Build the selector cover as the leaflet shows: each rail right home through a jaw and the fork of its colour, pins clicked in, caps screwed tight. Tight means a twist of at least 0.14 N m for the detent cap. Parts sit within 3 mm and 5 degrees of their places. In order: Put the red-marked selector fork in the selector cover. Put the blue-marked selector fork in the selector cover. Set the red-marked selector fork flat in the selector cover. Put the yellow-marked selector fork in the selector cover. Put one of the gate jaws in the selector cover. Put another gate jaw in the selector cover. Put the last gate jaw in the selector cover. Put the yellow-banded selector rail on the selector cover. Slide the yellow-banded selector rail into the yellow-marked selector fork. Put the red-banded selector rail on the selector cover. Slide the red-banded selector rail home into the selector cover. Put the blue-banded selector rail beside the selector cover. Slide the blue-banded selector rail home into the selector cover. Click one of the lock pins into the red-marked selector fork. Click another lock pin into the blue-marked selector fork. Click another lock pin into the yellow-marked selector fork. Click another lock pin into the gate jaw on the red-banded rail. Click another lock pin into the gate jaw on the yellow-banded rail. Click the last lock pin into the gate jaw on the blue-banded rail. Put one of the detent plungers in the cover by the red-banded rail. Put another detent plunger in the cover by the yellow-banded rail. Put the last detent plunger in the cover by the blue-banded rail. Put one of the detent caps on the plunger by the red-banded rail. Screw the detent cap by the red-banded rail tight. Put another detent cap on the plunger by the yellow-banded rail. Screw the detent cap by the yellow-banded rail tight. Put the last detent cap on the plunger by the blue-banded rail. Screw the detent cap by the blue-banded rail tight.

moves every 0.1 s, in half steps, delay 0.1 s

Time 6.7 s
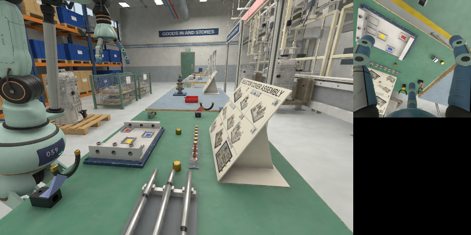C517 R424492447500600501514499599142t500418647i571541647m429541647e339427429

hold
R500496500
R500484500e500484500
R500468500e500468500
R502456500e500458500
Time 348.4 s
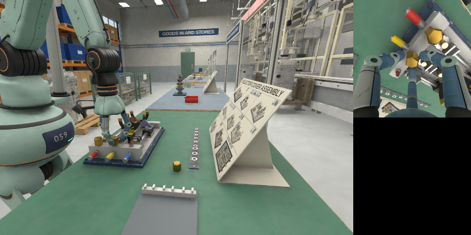C517 R447557380500600500483500599033t500476646i521512646m479513646e411417393

R500500500500430500500
R500500500500462500500
hold
hold
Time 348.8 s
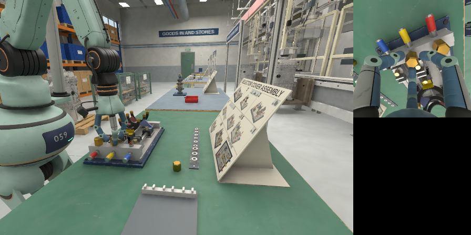C517 R447557380500600500451500587033t500476646i521512646m479513646e411417393

hold
R500500500500508500500t500504500i497498500m503498500
R500500500500516500500
R500500500500526500500t500504500i497498500
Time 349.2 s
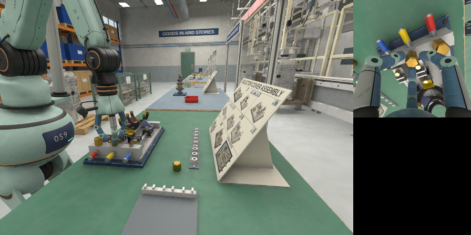C517 R447557380500600500457500590028t500479646i519511646m481511646e411417393

R500500500500540500500t500504500i497498500m503498500
R500500500500568500500t500504500i497498500m503498500
R500502500500594500500t500499500i497498500m503498500
R500502500500606500500t500499500i501500500m503498500
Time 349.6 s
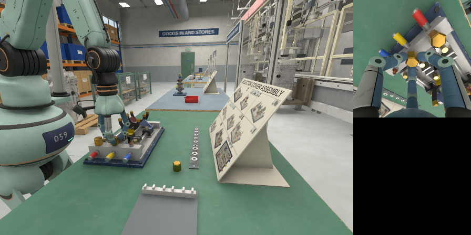C517 R447557380500600500504500600023t500481647i517509647m483510646e411417393

R500500500500610500500t500506498i494497497m505497498
R500500500500610500500t500516493i482491490m516490490
R500500500500610500500t500524488i472485482m525484482
R500500500500610500500t500524486i472484480m527483480
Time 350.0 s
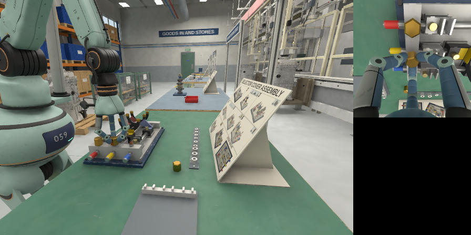C517 R447557380500600500576500565019t500483646i515509646m485509646e411417393

R502500500500608500500
R502498500500610500500
R502498500500612500500
R502498500500612498500
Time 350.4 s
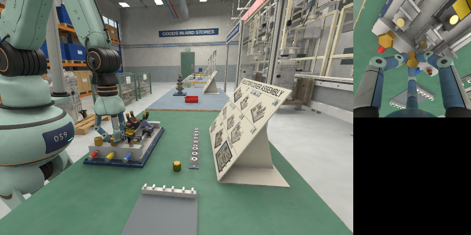C517 R447557380499600500599501489018t500483646i515509645m485509646e412417393

R500498500500612498500
R500498500500608500500
R500498500500612500500
R500498500500610500500
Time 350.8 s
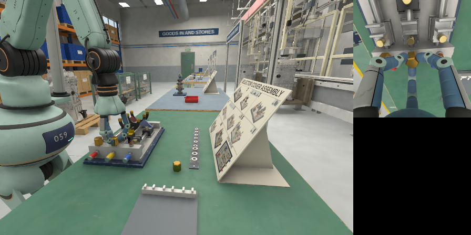C517 R447557380500600500558500419018t500483646i515509645m485509646e412417393

R500498500500610500500
R500498500500610500500
R500498500498612500500
R500498500498612500500
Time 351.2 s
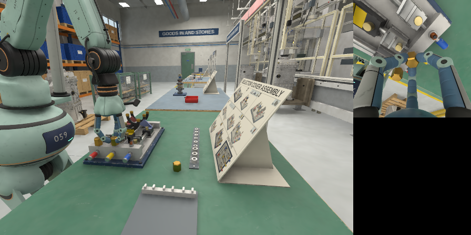C517 R447558380500600500480500402018t500483646i515509645m485509646e412417393

R500498500500610498500
R500498500500610498500
R500498500500608500500
R500498500500610500500
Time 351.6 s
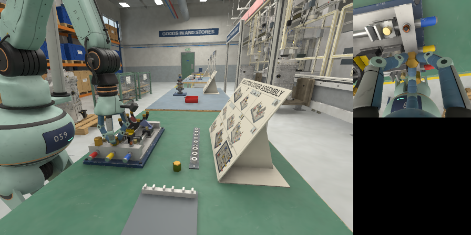C517 R447558380500600500414500448018t500483646i515509645m485509646e412417393

R500498500500606500500
R500498500500590500500
R500498502500562500500
R500498502500534500500
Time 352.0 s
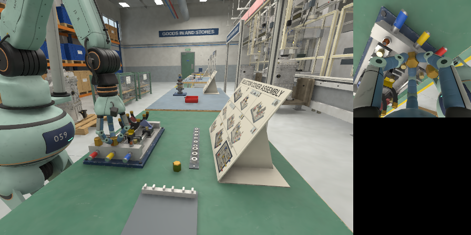C517 R447558380500600500401500511018t500483646i515509645m485509646e412417393

hold
hold
hold
R500498500500506500500t500512495i486491492m515491492
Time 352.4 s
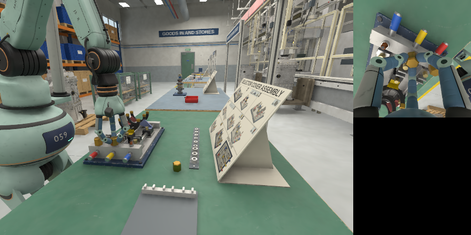C517 R447558380500600500401500516018t500483646i515509645m485509646e412417393

R500498502500512500500t500501500i499500500m501500500
R500498502500498500500t500498500i502501500m498501500
R500500500500476500500t500496500i503502500m496502500
R500500500500442500500
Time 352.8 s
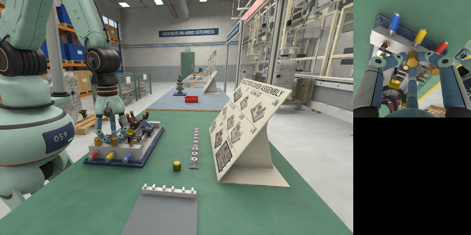C517 R447557380500600500401500513024t500480646i518510646m483510646e411417393

R500500500500412500500
R500500500500398500500t500498500i502501500m498501500
R500500500500394500500t500498500
R500500500500396500500t500498500i502501500
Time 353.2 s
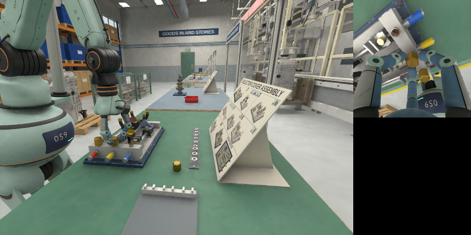C517 R447557380500600500417500445030t500477646i520512646m480512646e412417393

R500500500500396500500t500498500m499500500
R500500500500396500500
R500500500500394500500
R500500500500394500500
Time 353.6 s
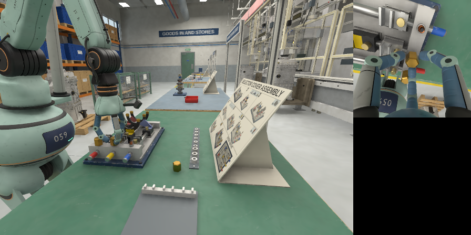C517 R447557380500600500480500402032t500476646i521512646m479512646e411417393

R500500500500396500500
R500500500500398500500
R500498500500396500500
R500498500500394502500
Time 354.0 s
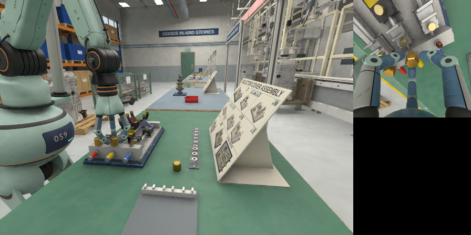C517 R447557380500600500555500416032t500476646i521512646m479512646e411417393

R500500500500394502500
R500500500500396500500
R500500500500396500500
R500500500500394500500
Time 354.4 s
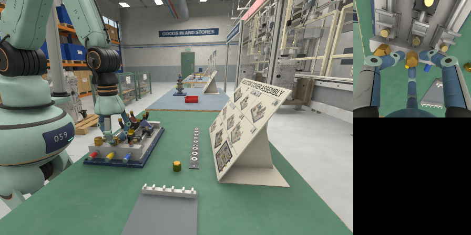C517 R447557380500600500598500479032t500476646i521512646m479512646e411417393

R500500500500396500500
R500500500500396500500
R500500500500396500500
R500500500500394502500
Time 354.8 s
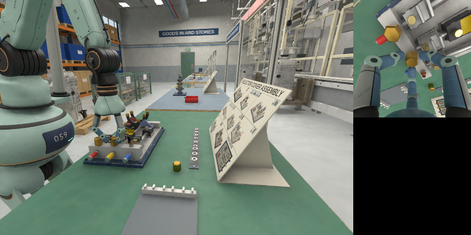C517 R447557380500600500584500554032t500476646i521512646m479512646e411417393

R500500500500394502500
R500500500500396500500
R500500500500396500500
R500500500500396500500
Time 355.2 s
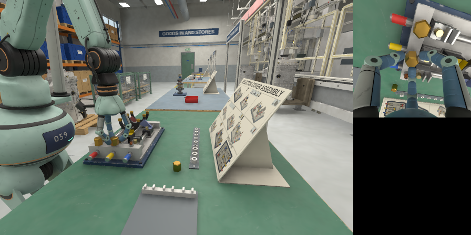C517 R447557380500600500521500598032t500476646i521512646m479512646e411417393

R500500500500398500500
R500500500500412500500
R500498500500432500500
R500500500500462500500
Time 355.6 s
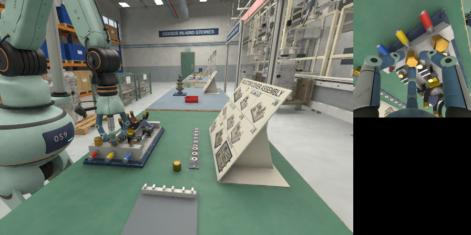C517 R447557380500600500457500590032t500476646i521512646m479512646e411417393

R500500500500488500500
hold
hold
R500500500500508500500t500505500i497498500m503498500
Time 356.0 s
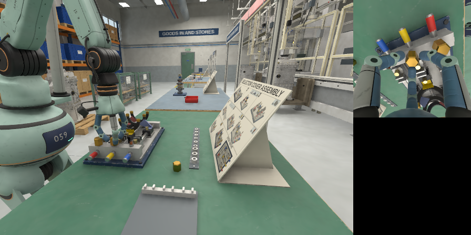C517 R447557380500600500452500588032t500476646i521512646m479512646e411417393

R500500500500516500500
R500500500500526500500t500505500i497498500m503498500
R500500500500538500500t500505500i497498500m503498500
R500500500500568500500t500500501i497498500m503498500
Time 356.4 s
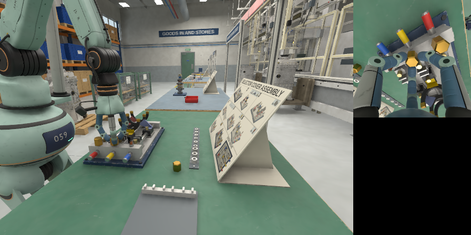C517 R447557380500600500469500595024t500481647i518510646m483510646e411417393

R500500500500596500500t500499500i500500501m504498501
R500500500500606500500t500503499i499500500m501500500
R500500500500610500500t500513495i487494494m511493494
R500502500500610500500t500521489i476487485m521487485
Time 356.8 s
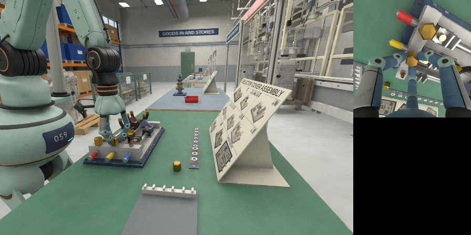C517 R447557380500600500544500590022t500481647i517509647m484509647e411417393

R500500500500610500500t500526485i471483479m528483479
R500500500500612500500
R500498500500610500500t500524486
R500498502500610500500
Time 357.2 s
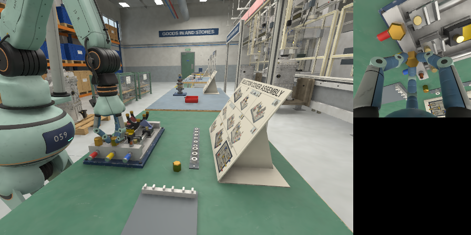C517 R447557380500600500596500530019t500483646i515509646m485509646e411417393

R500498502500612500500
R500498500500612500500
R502498500500610500500
R502498500498610498500
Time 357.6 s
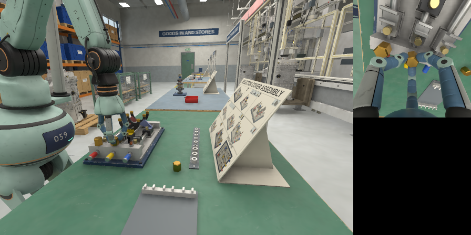C517 R447557380499600500586501449018t500483646i515509646m485508646e412417393

R500498500498610498500i474483481
R500498500500608500500
R500498500500610500500
R500498500500612500500
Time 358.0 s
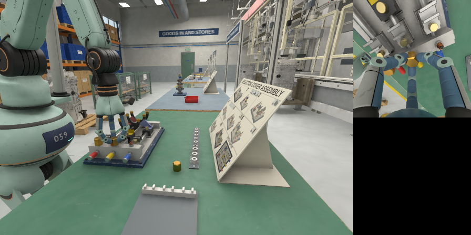C517 R447557380500600500522500402018t500483646i515509646m485508646e412417393

R500498500500612498500
R500498500500610498500
R500498500500610500500
R500498500500610500500i475482481
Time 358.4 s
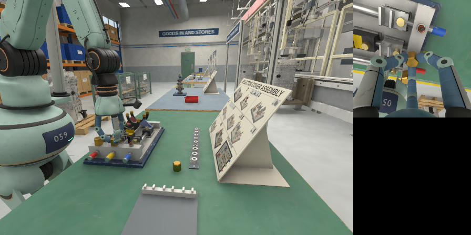C517 R447558380500600500442500418018t500483646i515509646m485508646e412417393

R500498500500610500500
R500498500500612500500
R500498500500606500500
R500498500498588500500
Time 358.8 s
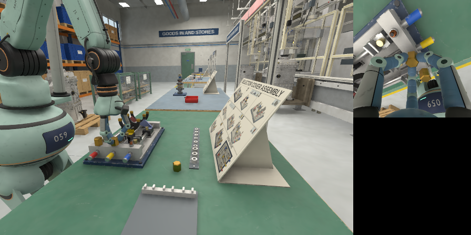C517 R447558380500600500401500486018t500483646i515509646m485509646e412417393

R500498500498564500500
R500498500500536500500
hold
hold
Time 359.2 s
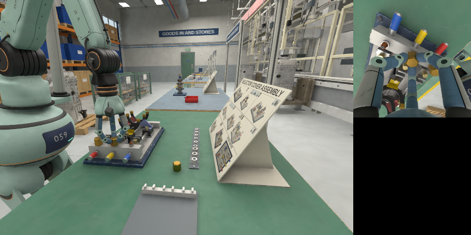C517 R447558380500600500401500516018t500483646i515509646m485509646e412417393

hold
hold
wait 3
R500496500500508500500t500512494i486490492m515491491
R500496500500512500500t500501500i499500500m501500500
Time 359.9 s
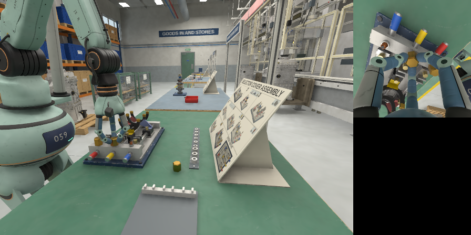C517 R447558380500600500402500518019t500483646i515509646m485509646e412417393

R500498500500498500500t500498500i502501500m498501500
R500498500500476500500t500496500i503502500m497502500
R500498500500442500500t500495499i504502499m496502499
R500500500500412500500t500495500i504502500m496502500
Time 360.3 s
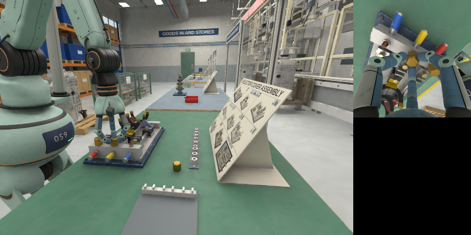C517 R447557380500600500400500499027t500478646i518511646m482511646e411417393

R500500500500400500500t500497500
R500500500500396500500
R500500500500394500500
R500500500500394502500
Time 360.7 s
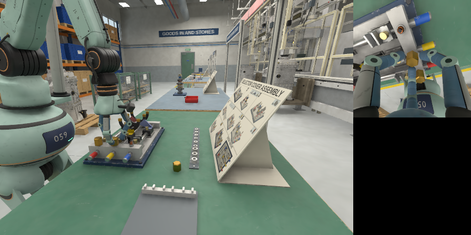C517 R447557380500600500429500429033t500475646i521513646m479512646e411417393

R500500500500396502500
R500500500500396500500
R500500500500396500500
R500500500500396500500
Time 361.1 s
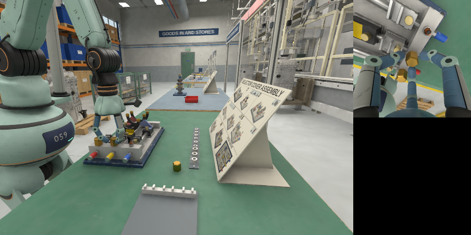C517 R447557380500600500499500400033t500475646i521513646m479512646e411417393

R500500500500394500500
R500498500500396500500
R500498500500398500500
R500500500500394502500
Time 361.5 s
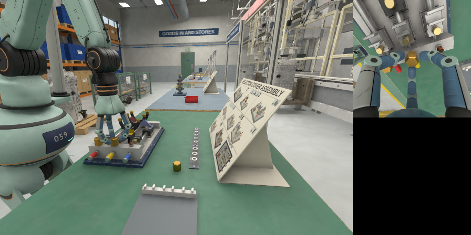C517 R447557380501600500570499428033t500475646i521513646m479512646e411417393

R500500500500394502500
R500500500502396500500
R500500500500396500500
R500500500500394500500
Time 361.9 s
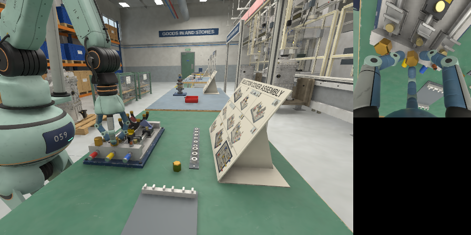C517 R447557380500600500600500499033t500475646i521513646m479512646e411417393

R500500500500394502500
R500500500500396502500
R502500500500396500500
R502500500500396500500
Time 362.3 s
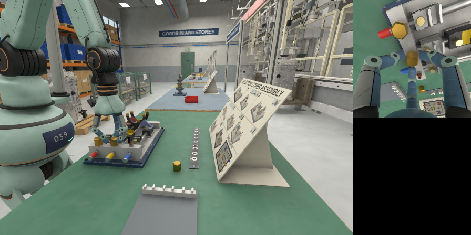C517 R447557380500600500572500570033t500475646i521513646m479512646e411417393

R500500500500394500500
R500500500500394500500
R500500500500396500500
R500500500500398500500
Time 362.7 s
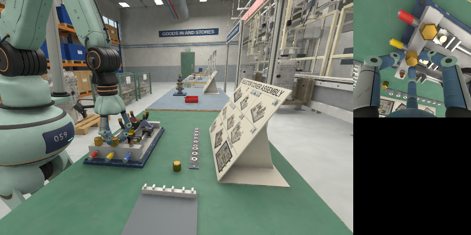C517 R447557380500600500501500600033t500475646i521513646m479512646e411417393

R500500500500414500500
R500498500500432500500
R500498500500462500500
R500500500500486500500
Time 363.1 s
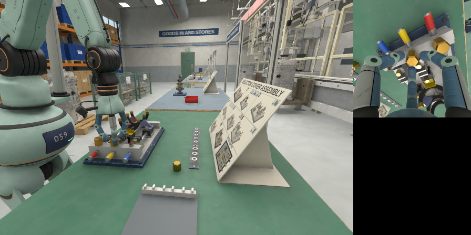C517 R447557380500600500452500588033t500475646i521513646m479512646e411417393

hold
hold
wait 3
R500502500
hold
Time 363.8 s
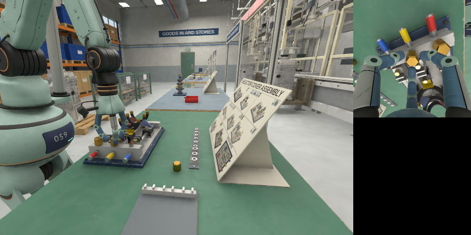C517 R447557380500600500452500588033t500475646i521513646m479512646e411417393

hold
hold
R500500500500508500500t500504500i497498500m503498500
R500500500500516500500
R500500500500526500500t500504500i497498500m504498500
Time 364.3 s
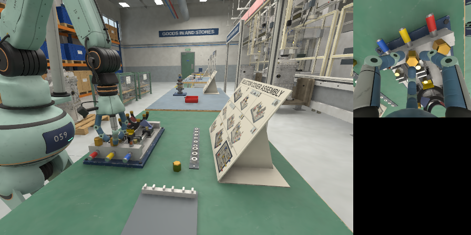C517 R447557380500600500455500589030t500478646i520512646m480511646e411417393

R500500500500538500500t500504500i497498500m504498500
R500500500500568500500t500504500i497498500m504498500
R500500500500594500500t500499500i501500500m504498500
R500500500500608500500t500505498i494497497m505497497
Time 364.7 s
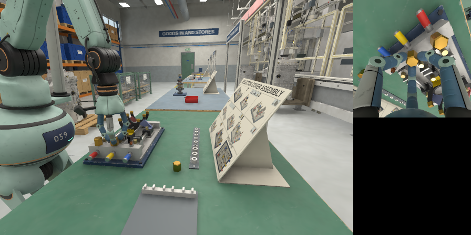C517 R447557380500600500494500600023t500481647i518510647m484510647e411417393

R500500500500610500500t500514493i482491490m516490490
R498500500500612500500t500523488i472485482m525485482
R500500500500610500500t500524486i472485480m527484480
R500500500500612500500t500523487i473484481
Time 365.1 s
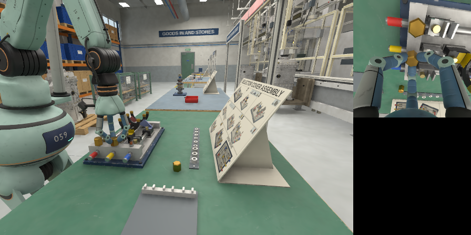C517 R447557380500600500569500573019t500483646i515509645m485508645e412417393

R500498500500610500500
R500498500500610500500i474484482
R500498500500612500500
R500498500500610498500
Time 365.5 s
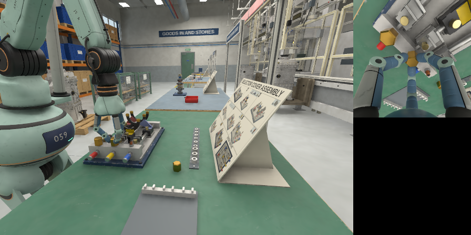C517 R447557380500600500600500499018t500483646i515509645m485508645e412417393

R502498500500610498500
R502498500500610500500
R502498500500610500500
R500498500500610500500i475483482m528486480
